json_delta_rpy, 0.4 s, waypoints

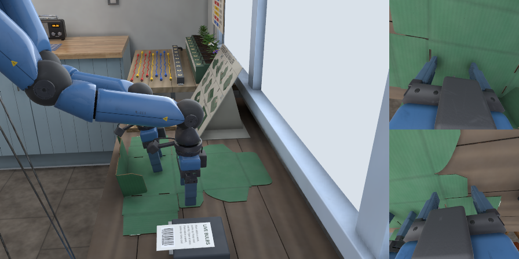R 590 -145 892, -1 5 -100, 7 -100 -6, 80. L 509 56 877, 18 0 -98, 0 -100 0, 80. Base. Camera 535 -982 1447, 8 91 -41, 100 -9 -1

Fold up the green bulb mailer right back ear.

{"right": {"position": {"x": 2.1, "y": 0.3, "z": -7.8}, "rotation": {"roll": 0.2, "pitch": -0.3, "yaw": 0.2}}, "left": {"position": {"x": 0.3, "y": 1.8, "z": -10.2}, "rotation": {"roll": -0.2, "pitch": 0.1, "yaw": -0.1}}, "base": {"forward": 0.2, "left": 0.5, "turn_left": 0.0}}
